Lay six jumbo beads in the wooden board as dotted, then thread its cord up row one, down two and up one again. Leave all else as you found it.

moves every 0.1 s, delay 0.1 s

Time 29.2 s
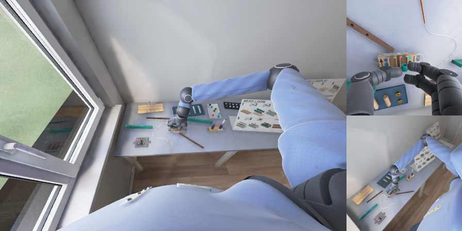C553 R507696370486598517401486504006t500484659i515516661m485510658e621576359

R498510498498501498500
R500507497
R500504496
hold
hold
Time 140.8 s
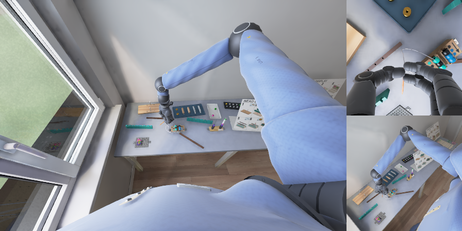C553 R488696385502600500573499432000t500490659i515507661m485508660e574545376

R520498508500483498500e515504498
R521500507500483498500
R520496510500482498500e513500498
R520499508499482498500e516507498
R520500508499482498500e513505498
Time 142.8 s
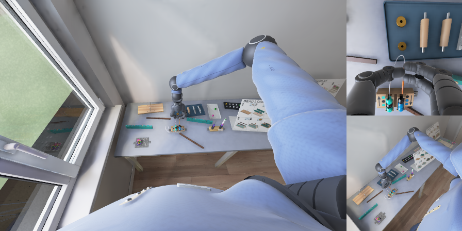C553 R514703397509600500599491505000t500490659i515507661m485508660e592555372

R497500493
R498500489
R500499488
R500498488500500501500
R500499487
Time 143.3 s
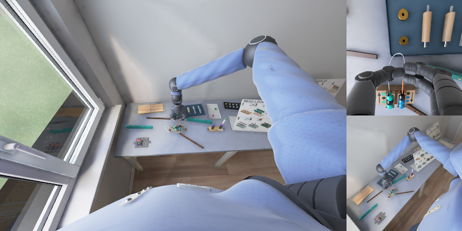C553 R514703393509600501599491506000t500490659i515507661m485508660e592555372

R500499486
R500499487
R500498487
R500499487
R500499488
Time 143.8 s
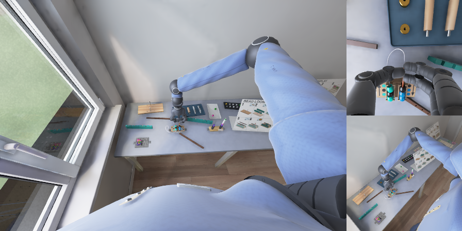C553 R514703386508600501599492506000t500490659i515507661m485508660e595555372

R500499490
R500498494
hold
R499499499
hold
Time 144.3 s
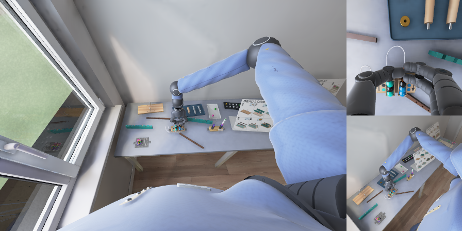C553 R514703383508600500599492506000t500490659i515507661m485508660e596556371

Rt500506496i500495497
Rt500503497i500498498m500498498
Rt500496499i500505499m500505499
Rt500491501i500510500m500509500
Rt500490501i500510500m500510500
Rt500494500m500506500
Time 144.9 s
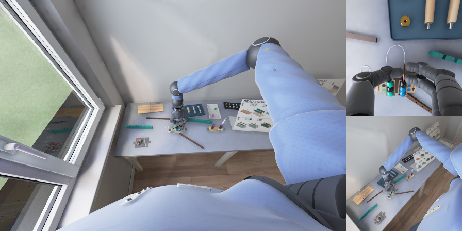C553 R514703383508600500599492506006t500485659i515513660m485514660e596556371

Rm500502500
hold
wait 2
R499498505500500499500
R499498513499500499500
R498499520498500499500
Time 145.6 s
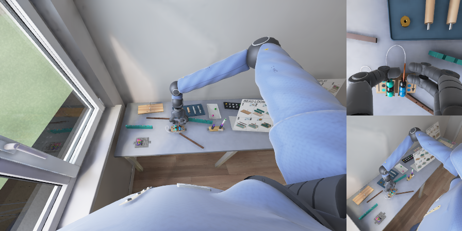C553 R514703384509600500599491506014t500481658i515518660m485517660e595556372

R499501523498501499500
R499506518498501499500
R499511511
R499513505499500500500e493509501
R499511502499500500500
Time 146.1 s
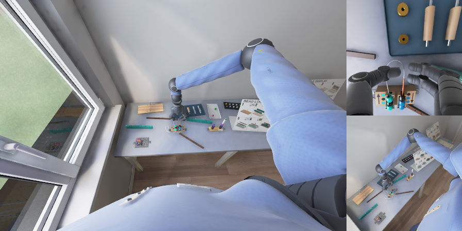C553 R514706393510599496599490506014t500481658i515518660m485517660e591558372

R499506500
hold
hold
R501499499t500505500i500496500m500496500
Rt500506500i500495500
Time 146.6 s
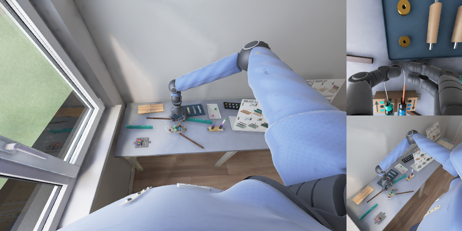C553 R514710394510599495599490506014t500481658i515518660m485517660e589560373

R501500499i500495500m500495500
Rt500504500i500495500m500495500
Ri500495500m500495500
Rt500503500i500495500m500495500
Rt500503500i500495500m500495500
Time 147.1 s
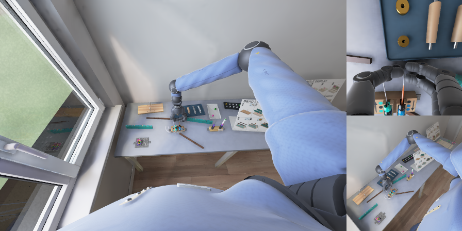C553 R514710394510599495599490506000t500488658i515511660m485511660e590560373

Rt500504500i500495500m500495500
Rt500504500i500495500m500495500
Rt500504500i500496500
Rt500504500
Rt500501499i500498499
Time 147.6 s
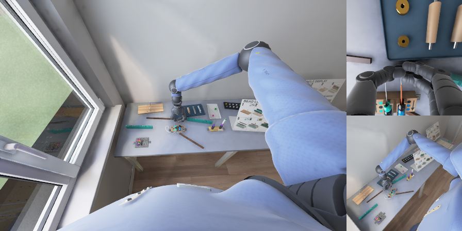C553 R514710394510599495599490506000t500492659i515505661m485505661e590560373

Rt500503497i500496497m500496497
R499498499t500505496i500494497m500494497
R500496497
R500493495501500500500
R501493492
R501494490501500500500m500497498
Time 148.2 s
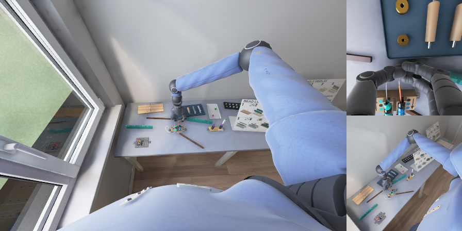C553 R515709393510599496599490506000t500493658i515504660m485503660e591559372

R500496488
R499497487
R500498487500500501500
R500498487
R501499488
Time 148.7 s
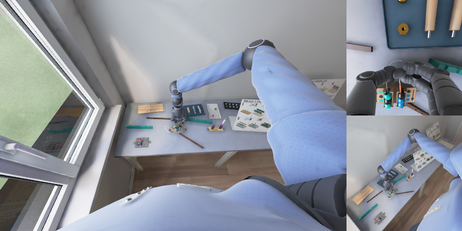C553 R515707388509600497599491506000t500493658i515503660m485502660e594558372

R500499490
R500499494
hold
hold
hold
Rt500501498i500500498m500501499
